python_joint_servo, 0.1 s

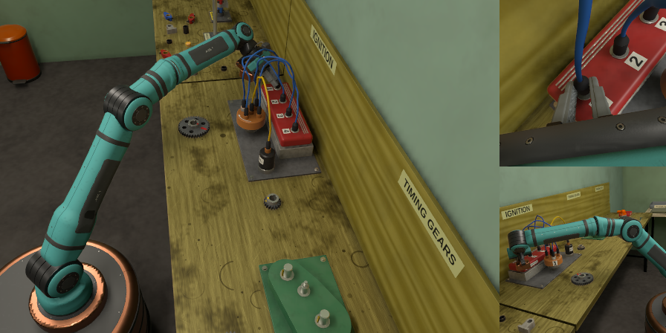R joints -41 38 54 -49 82 -95, 910 516 956, 58 -48 -66, -63 -77 1, 19. Camera 513 -836 1884, 16 69 -71, 98 -19 3
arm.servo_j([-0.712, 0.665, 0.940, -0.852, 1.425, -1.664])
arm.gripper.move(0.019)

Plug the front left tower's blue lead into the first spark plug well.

arm.servo_j([-0.701, 0.675, 0.959, -0.808, 1.414, -1.668])
arm.gripper.move(0.000)
